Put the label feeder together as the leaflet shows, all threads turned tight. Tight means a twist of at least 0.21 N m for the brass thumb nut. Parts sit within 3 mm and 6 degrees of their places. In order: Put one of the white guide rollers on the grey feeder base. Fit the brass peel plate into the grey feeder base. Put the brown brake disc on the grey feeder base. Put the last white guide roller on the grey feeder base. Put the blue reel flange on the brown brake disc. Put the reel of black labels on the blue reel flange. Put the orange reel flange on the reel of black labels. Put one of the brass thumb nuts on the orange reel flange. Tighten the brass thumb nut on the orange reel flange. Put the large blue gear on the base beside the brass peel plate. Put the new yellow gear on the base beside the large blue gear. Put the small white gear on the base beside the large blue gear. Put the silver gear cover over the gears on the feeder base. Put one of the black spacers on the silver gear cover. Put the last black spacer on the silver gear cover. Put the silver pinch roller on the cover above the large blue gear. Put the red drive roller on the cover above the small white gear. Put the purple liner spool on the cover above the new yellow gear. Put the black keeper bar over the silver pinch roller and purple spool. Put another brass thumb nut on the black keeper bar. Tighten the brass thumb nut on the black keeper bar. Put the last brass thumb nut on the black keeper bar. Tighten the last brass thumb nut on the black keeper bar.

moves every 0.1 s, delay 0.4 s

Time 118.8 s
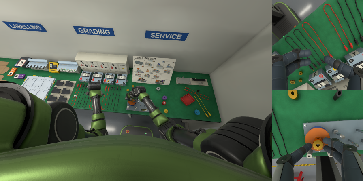C565 R497730330501600500599499514029t500476645i512522646m488523646e552652258 L422711342500600500431500573028t500523629i512478631m488478630e454654245

R502499498499430499500
R502499498500429499500
R502499498500429500500
R501498499500430500500
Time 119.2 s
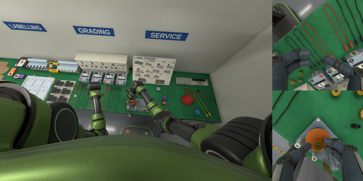C565 R497730330499600501555500583031t500475645i512523646m488524647e545647272 L422711342500600499431500573028t500523629i512478631m488478630e454654245

R501498499499430499500
R501499499500430499500
R501499499500430499500
R501500499500430499500
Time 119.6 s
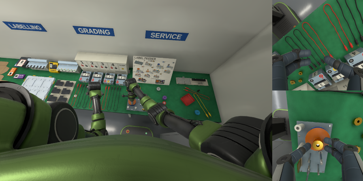C565 R497730330499600500463499593032t500475646i512524646m488524647e537642279 L422711342500600499431500573028t500523629i512478631m488478630e454654245

R501499499500430499500
R501499499500429499500
R502499499500429500500
R502499499501429500500
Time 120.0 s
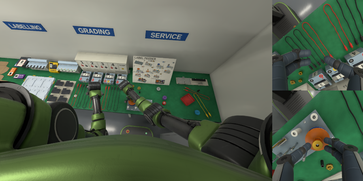C565 R497730330500600500406500534032t500475646i512524646m488524647e533642276 L422711342500600499431500573028t500523629i512478631m488478630e454654245

R501499500501430500500
R501500499501430500500
R501500499501430500500
R501500499501430500500
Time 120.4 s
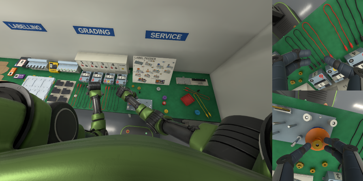C565 R497730331500600499408499461032t500475646i512524646m488524647e538648265 L422711342500600500431500573028t500523629i512478631m488478630e454654245

R500500499501432501500
R500501499501438501500
R500502500501444501500
R500501501501458501500
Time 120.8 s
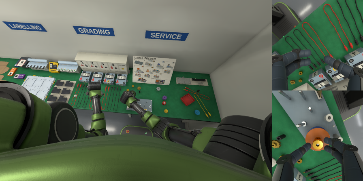C565 R497730331501600499469499405032t500475646i512524646m488524647e549653254 L422711342500600500431500573028t500523629i512478631m488478630e454654245

R500500501501476501500
hold
R501500499
hold
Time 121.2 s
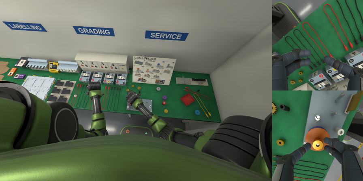C565 R497731331501600500540500408032t500475646i512524646m488524647e555654249 L422711342500600500431500573028t500523629i512478631m488478630e454654245

Rt500501500m500499500
R501500498500502500500t500506500i500496500m500495500
R501500498500504500500
R502501497500516500500t500506500i500496500m500495500
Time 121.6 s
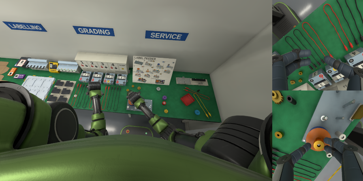C565 R497731331500600501544500410032t500475646i512524646m488524647e556654248 L422711342500600500431500573028t500523629i512478631m488478630e454654245

R502500498500532500500i500496500m500496500
R501500498500547500500t500505498i500498499m500497499
R501500499500558500500t500512495i500494498m500493497
R501500499500565500500t500514494i500493497m500492497
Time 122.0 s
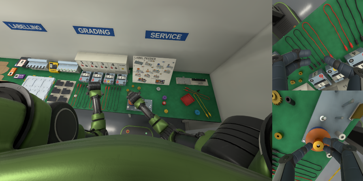C565 R497731331500600500538500408023t500480646i512520646m488519647e556654248 L422711342500600500431500573028t500523629i512478631m488478630e454654245

R502499499500569500500
R502499498500571499500t500514495i500493498m500492497
R501499498500571499500m500491497
R501499497500571499500t500512495
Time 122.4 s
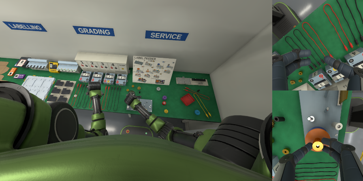C565 R497731330499600500466499406019t500481645i512517645m488517646e550653252 L422711342500600499431500573028t500523629i512478631m488478630e454654245

R501499497500570499500t500514495i500492498
R501499497499570499500
R501499497499570500500t500512496i500494498m500492497
R501499498499570500500t500510497i500495498m500493498
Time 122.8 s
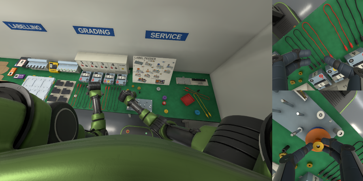C565 R497731330499600500407500464018t500482645i512517645m488517646e539649263 L422711342500600499431500573028t500523629i512478631m488478630e454654245

R501499498499570500500t500509497i500496498m500494498
R501499498499570500500
R500498498499571500500
R500499498500571500500i500494499m500493498
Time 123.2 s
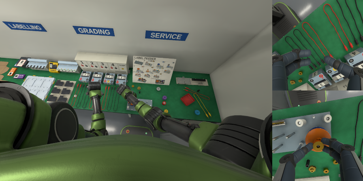C565 R497732330500600500411500546019t500482645i512517645m488518646e533643274 L422711342500600499431500573028t500523629i512478631m488478630e454654245

R500499498500571500500
R500499499500570500500
R500499499499570501500t500510497i500493498m500492498
R500499499500570501500
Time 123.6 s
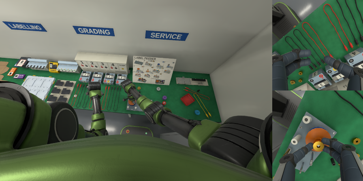C565 R497731330500600500466500594019t500482645i512518645m488518646e535641280 L422711342500600500431500573028t500523629i512478631m488478630e454654245

R500499499500571501500t500508497i500494498m500493498
R501499499500571501500t500509496i500493497m500492497
R501499499500570501500t500508497i500494498m500493498
R501499499500570501500t500509497
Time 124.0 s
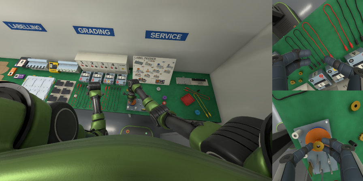C565 R497731330500600500557499582019t500482645i512518646m488518646e544647273 L422711342500600500431500573028t500523629i512478631m488478630e454654245

R501499499501570500500t500512496i500492497m500491497
R501499499501569500500t500513495i500491497m500490496
R501499499501564500500t500514495
R501499499501557501500
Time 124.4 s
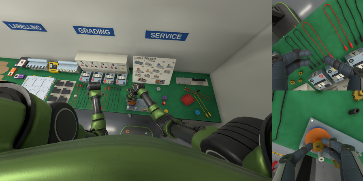C565 R497731330500600499599500511019t500481645i512517645m488517646e552652260 L422711342500600499431500573028t500523629i512478631m488478630e454654245

R501499499502547501500m500491497
R501499499502530500500
hold
hold
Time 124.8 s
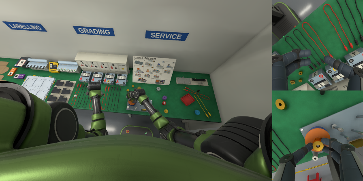C565 R497732330500600499580500440018t500481645i512517645m488517646e556654250 L422711342500600499431500573028t500523629i512478631m488478630e454654245

hold
hold
R501499499500497500500t500509497i500494498m500494498
R501499499500492500500t500502500i500499500m500499500
